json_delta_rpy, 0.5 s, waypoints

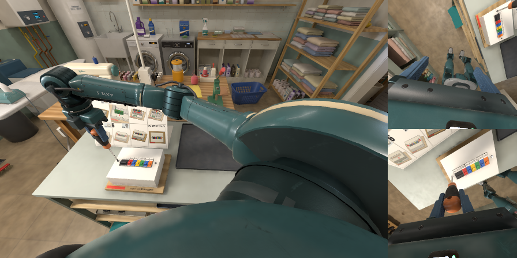R 567 -56 260, 1 1 -100, -89 -45 -1, 32. L 341 161 463, 0 1 -100, 0 -100 -1, 109. Base. Head -45 44. Camera 87 -58 626, 51 -51 -70, -71 -71 0

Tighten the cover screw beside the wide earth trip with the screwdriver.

{"right": {"position": {"x": -3.2, "y": -1.3, "z": 7.5}, "rotation": {"roll": 0.0, "pitch": 0.0, "yaw": 32.1}, "grip": 0.00}, "left": {"position": {"x": 0.3, "y": 0.5, "z": -0.5}}, "base": {"forward": 0.2, "left": -0.1, "turn_left": 0.0}}
